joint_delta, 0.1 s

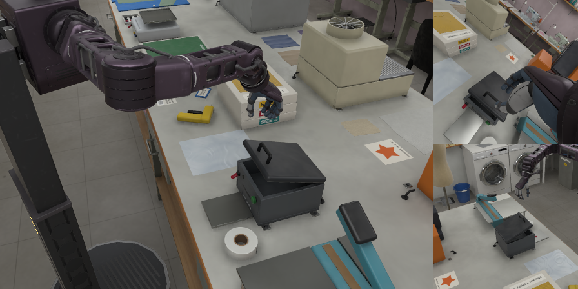R joints 56 104 -63 110 93 -49 23, 381 -436 340, -7 20 -98, 98 -18 -10, 28, tips 13 19 105, 18 59 106, 3 59 105, -10 60 102, -23 61 92. Torso joints 889. Camera -199 -997 853, 49 62 -61, 78 -62 0

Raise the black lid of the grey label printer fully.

R472425476408484537508495t500501500i500500499m500499500r500499500l500500500
